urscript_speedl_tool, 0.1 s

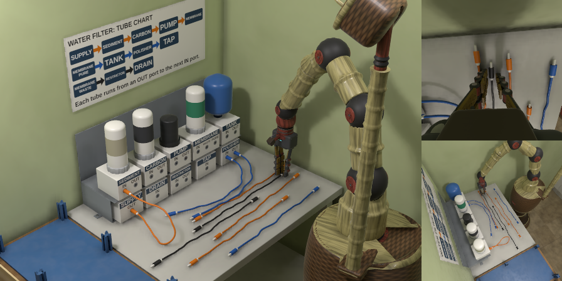R 288 1393 2165, 0 100 -1, 70 -1 -71, 20. Camera 1418, 0 50 87, 100 0 0

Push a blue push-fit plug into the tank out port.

speedl(in_tool([-0.072, -0.012, -0.129, 0.01, 0.08, -0.37]), a=5)
rq_move(216)
